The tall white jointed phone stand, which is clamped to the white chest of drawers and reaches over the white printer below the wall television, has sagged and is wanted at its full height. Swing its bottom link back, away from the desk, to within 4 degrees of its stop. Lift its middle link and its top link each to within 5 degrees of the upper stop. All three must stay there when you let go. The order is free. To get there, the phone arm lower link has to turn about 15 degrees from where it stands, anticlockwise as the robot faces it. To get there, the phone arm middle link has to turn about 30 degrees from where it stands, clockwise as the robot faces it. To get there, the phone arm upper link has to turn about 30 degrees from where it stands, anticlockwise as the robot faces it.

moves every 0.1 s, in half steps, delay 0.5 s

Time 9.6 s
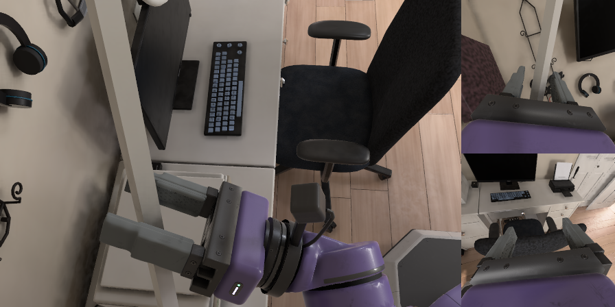C563 R642698456421546541530470591094e761699410 L466582278410467527509547588054e551675251

L602524480500500500510
L606526479
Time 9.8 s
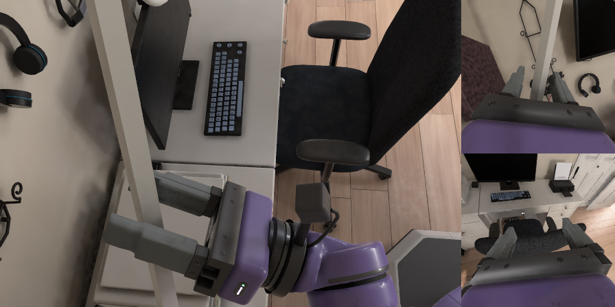C563 R642698456421546541530470591094e761699410 L466582278410467527509547588067e551675251

L594524479
L577520485
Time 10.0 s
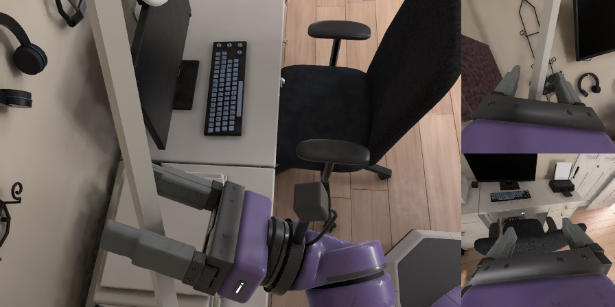C563 R641698457421546541530470591094e761699410 L467583278410467527509547588082e551678249

L555514489
L532508496
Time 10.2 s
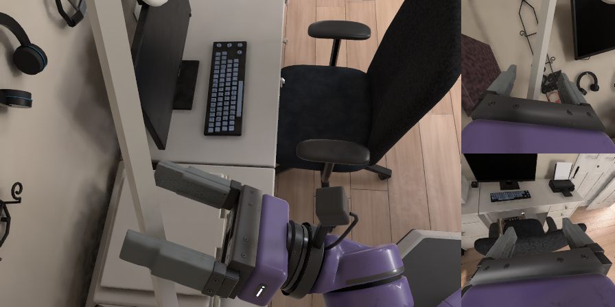C563 R641698457421546541530470591094e761699410 L474585277410467527509547588094e552682245

hold
hold
